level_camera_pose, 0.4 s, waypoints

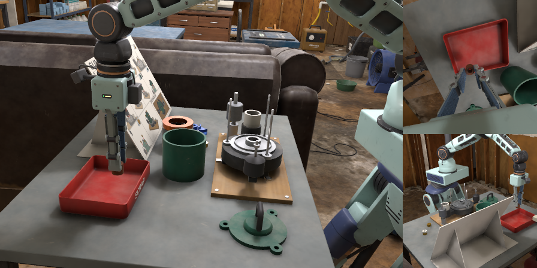R -159 379 718, 0 100 0, 9 0 100, 24. Base. Camera 481, 2 40 92, 100 -5 0
R460595429500600500509500600024 B500500500

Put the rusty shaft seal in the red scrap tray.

R461598431499600500509500600016
